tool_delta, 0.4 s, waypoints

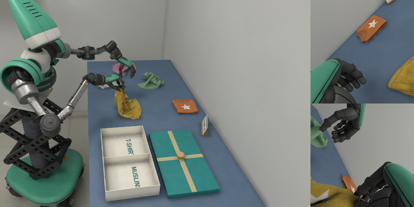R -156 803 1461, 58 80 12, 53 -49 69, 0, tips 15 38 124, 22 53 126, 4 52 127, -13 47 122, -28 49 110. L -137 816 1663, -1 100 0, -100 -1 -6, 47, tips 15 -15 124, 21 -78 125, 4 -78 126, -13 -78 122, -27 -80 109. Base. Camera 990, 4 52 85, 100 -7 0

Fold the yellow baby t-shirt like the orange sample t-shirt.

R515460495514514519500t506540477i496474487m501484491r500501500 L500500500500500500499t500500500i500499500m500500500r500500500l500500500 B500500500
